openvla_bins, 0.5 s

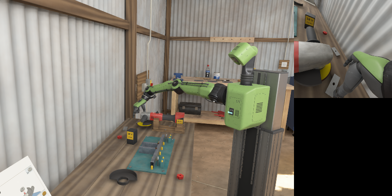R -63 143 1884, -1 98 18, -88 8 -47, 54, tips 15 -1 125, 15 94 125, 6 43 74, -10 40 66. Base. Camera 1405, 2 -98 -21

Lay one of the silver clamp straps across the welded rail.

133 132 133 126 132 128 144 128 128 128 128 128 128 128 128 128 128 128 128 128 128 128
